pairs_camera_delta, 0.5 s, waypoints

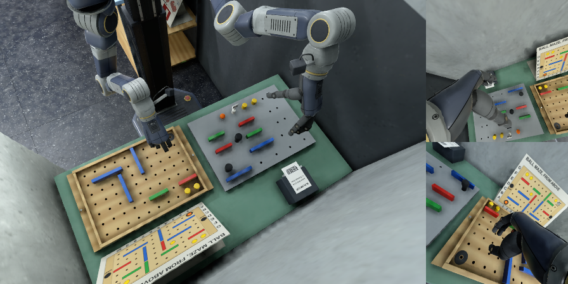R -190 -4 960, -3 36 93, 46 83 -30, 29, tips 15 25 125, 24 69 126, 7 69 125, -10 40 66, -21 39 59. L 187 -77 667, -48 23 85, -55 -83 -8, 96, tips 15 12 123, 21 -106 124, 4 -106 125, -13 -107 122, -28 -104 102. Base. Camera 1035, 8 -38 -92

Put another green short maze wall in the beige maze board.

R: position x=+184 y=-43 z=+60 rotation rx=-1.0 ry=-2.7 rz=-0.6 grip=-1 thumb thumb_x=+0 thumb_y=+0 thumb_z=+0 index index_x=+0 index_y=+0 index_z=+0 middle middle_x=+0 middle_y=-1 middle_z=+0 ring ring_x=+0 ring_y=+0 ring_z=+0 little little_x=-1 little_y=+0 little_z=-1 | L: position x=+0 y=+0 z=+0 | base forward=+0 left=+0 turn_left=+0.0
